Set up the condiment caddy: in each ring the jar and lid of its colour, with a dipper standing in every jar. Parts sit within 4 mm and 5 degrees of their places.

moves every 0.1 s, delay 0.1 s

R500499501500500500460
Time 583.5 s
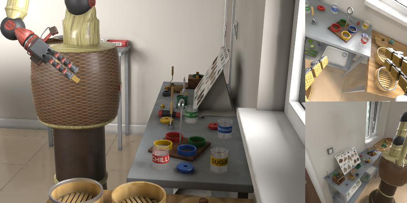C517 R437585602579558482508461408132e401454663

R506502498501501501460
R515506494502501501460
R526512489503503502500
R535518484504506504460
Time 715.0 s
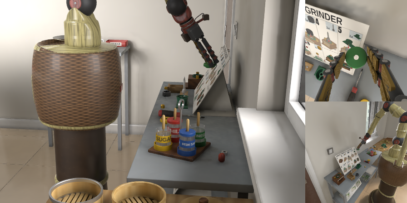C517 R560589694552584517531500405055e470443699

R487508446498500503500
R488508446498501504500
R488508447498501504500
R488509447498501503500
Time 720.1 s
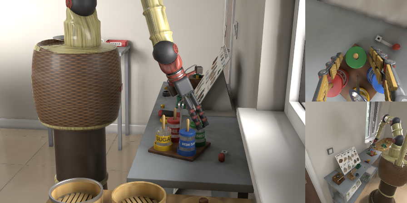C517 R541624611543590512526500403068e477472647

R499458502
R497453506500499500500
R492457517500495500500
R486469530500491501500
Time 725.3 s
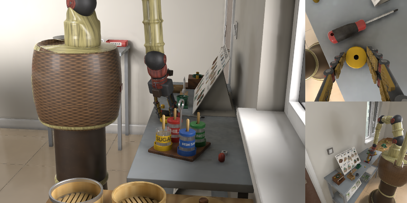C517 R516642678518593533587501451053e486475668

R498451496500503500500
R498451488500508500500
R498457479501513500500
R498467472501517500500
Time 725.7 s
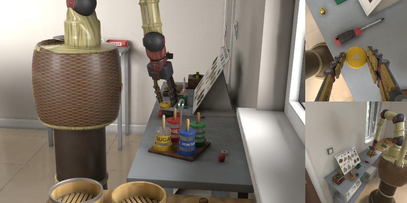C517 R516623675521593531584499446053e477458672

R498477469501518501500
R497485468500518501500
R498488467500518500500
R497490467499519500500
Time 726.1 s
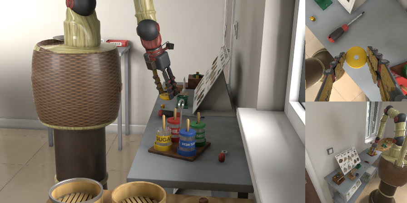C517 R515612662528593526567500426053e469450670

R497490468499519500500
R497491469499518500500
R497491468499518500500
R497491467500518500500
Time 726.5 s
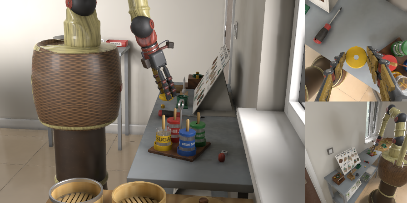C517 R514609648534593517545500411053e464448667

R497491467500518500500
R497491466499518500500
R497490465499519500500
R496489464499519500500
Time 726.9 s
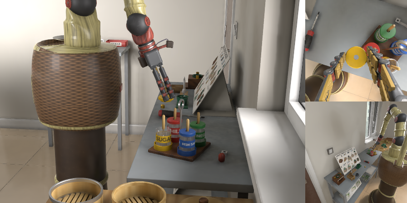C517 R513606633537593508520500402053e461447664

R496489462499518500500
R496491459500518500500
R496493458500518500500
R496500461499515500500
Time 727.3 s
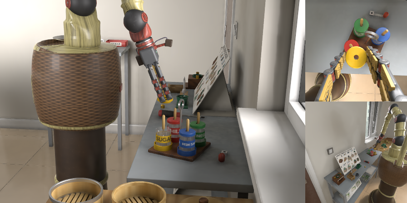C517 R512602616537593497492500400053e459446660

R497507468499511500500
R497512481499506500500
R499512493
R499508502
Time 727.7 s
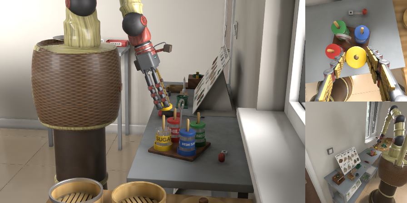C517 R511605602536593491476501403053e459450653

R499501503
hold
hold
hold
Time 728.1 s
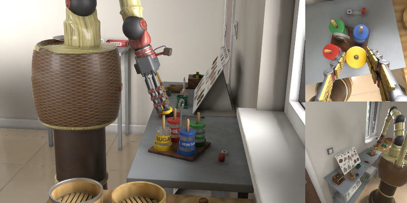C517 R511607602536593490476500403053e459451653

hold
R499500502
R499502503
R499507502
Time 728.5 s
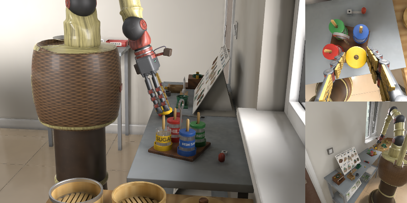C517 R511608602536593491476500403053e460452653

R499512501
R498517501
R498521502
R498521502
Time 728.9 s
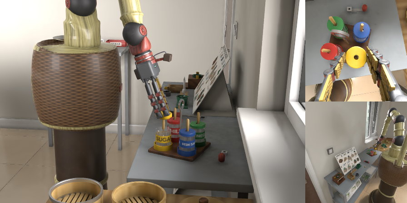C517 R510613602536593491476500403053e461456650

R499519502
R499515502
R499511502
R499506501
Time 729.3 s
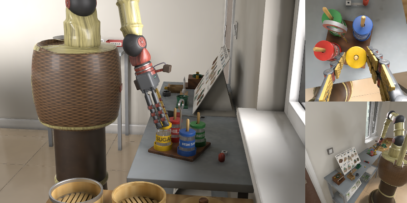C517 R510622602536593491476500403053e462463648

R498503501
R499501501
hold
hold
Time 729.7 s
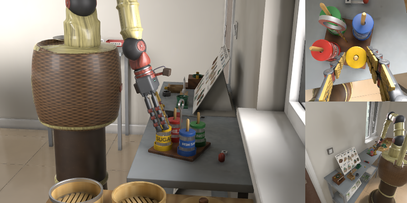C517 R510625602536593491476500403053e463465647

R499498501
hold
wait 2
R499499502500500500514
hold
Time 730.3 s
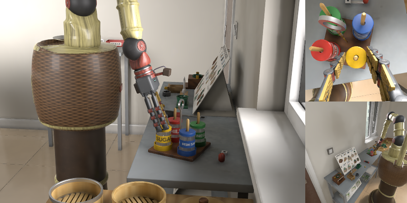C517 R510625602536593491476500403053e463465647

hold
hold
R499498501
hold
